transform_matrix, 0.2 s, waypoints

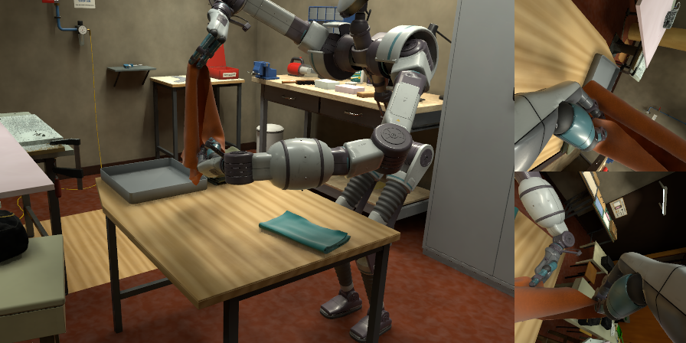R 815 3 1220, 55 -20 -81, 38 93 2, 0, tips 18 52 153, 31 61 155, 5 64 156. L 800 57 971, -45 -81 38, -30 54 78, 0, tips 23 -53 151, 32 -71 155, 7 -64 152. Base. Camera 1519 1389 1372, -53 -79 -31, -83 55 3
right matrix: -0.743 0.376 0.554 0.815 0.317 0.926 -0.204 0.003 -0.590 0.024 -0.807 1.220; gripper: 0.000; thumb: 0.018 0.052 0.153; index: 0.031 0.061 0.155; middle: 0.005 0.064 0.156
left matrix: 0.841 -0.304 -0.448 0.800 -0.234 0.542 -0.807 0.057 0.488 0.783 0.385 0.971; gripper: 0.000; thumb: 0.023 -0.053 0.151; index: 0.032 -0.071 0.155; middle: 0.007 -0.064 0.152
base: 0.000 0.000 0.000

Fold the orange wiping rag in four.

right matrix: -0.731 0.466 0.498 0.810 0.420 0.883 -0.209 -0.001 -0.537 0.057 -0.841 1.212; thumb: 0.025 0.083 0.139; index: 0.028 0.040 0.145; middle: 0.007 0.051 0.149
left matrix: 0.783 -0.404 -0.473 0.791 -0.263 0.473 -0.841 0.082 0.563 0.783 0.264 0.977; thumb: 0.025 -0.077 0.141; index: 0.029 -0.050 0.146; middle: 0.007 -0.059 0.150
